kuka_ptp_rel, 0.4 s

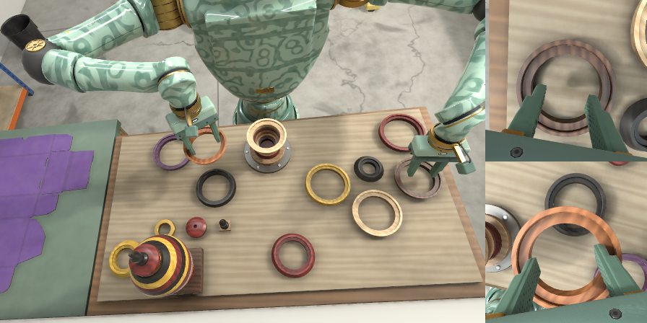R joints 112 52 -99 135 116 -95 86, 390 -174 1020, 19 8 -98, 43 -90 1, 62. L joints 93 72 -98 106 102 -81 52, 482 391 916, 20 -2 -98, -13 -99 -1, 45. Torso joints 316. Base. Camera 771 -21 1679, -43 -8 -90, 5 99 -11

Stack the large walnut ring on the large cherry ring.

R: PTP_REL {A1 0.99, A2 -17.90, A3 1.29, A4 -3.07, A5 0.33, A6 2.19, A7 7.63}
R: GRIP(66.3)
L: PTP_REL {A1 0.00, A2 0.07, A3 0.00, A4 0.08, A5 -0.01, A6 -0.01, A7 0.02}
